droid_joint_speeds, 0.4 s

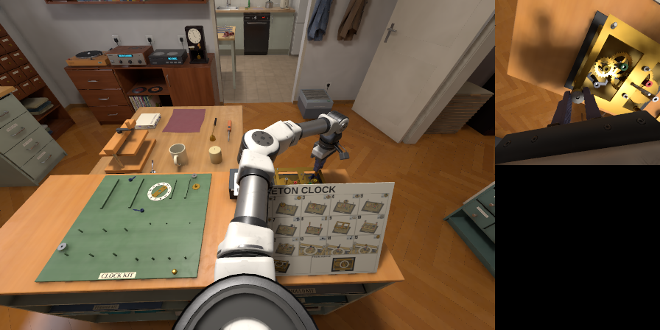R joints 0 92 102 60 82 80 83, 811 -325 75, 0 0 -100, -61 79 0, 22. Torso joints 669. Base. Camera 251 -2 662, 70 -2 -71, -3 -100 0

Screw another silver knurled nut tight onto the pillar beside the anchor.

[0.00, 0.00, 0.00, 0.00, 0.00, 0.00, 0.01, 0.70, 0.000, 0.000, 0.000, 0.000]
